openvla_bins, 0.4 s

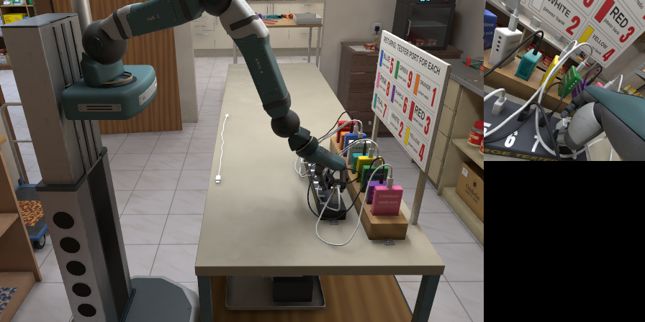R 255 75 1129, 15 85 51, 93 6 -37, 17, tips 16 25 125, 15 70 125, 6 43 73. Base. Camera 639, -1 -89 -45

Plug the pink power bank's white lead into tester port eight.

123 102 115 115 108 128 43 127 129 128 128 127 128 129 128 128 128 128 128
